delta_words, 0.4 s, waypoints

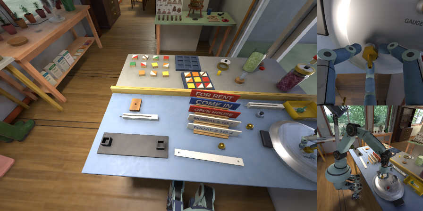R 665 522 140, 0 100 0, 81 0 -58, 36, tips 0 -26 146, 22 13 146, -23 13 146. Base. Head 15 54. Camera 604, 0 81 59, 100 0 0

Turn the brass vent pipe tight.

R right 0 ccw 52 open 1t500500500i500500500m500500500 B500500500
